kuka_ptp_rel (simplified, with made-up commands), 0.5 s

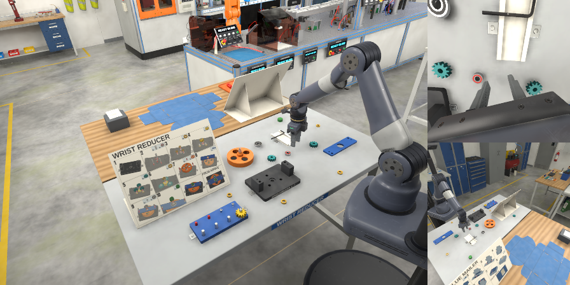R joints 20 43 87 0 51 -20, 498 -158 49, 0 0 -100, 1 -100 0, 42. Torso joints 526. Base. Camera 53 927 834, 55 -62 -56, -78 -63 -8

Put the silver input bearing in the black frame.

PTP_REL {A1 -6.08, A2 -0.27, A3 0.82, A4 -0.03, A5 -0.48, A6 6.08}
GRIP(37.7)
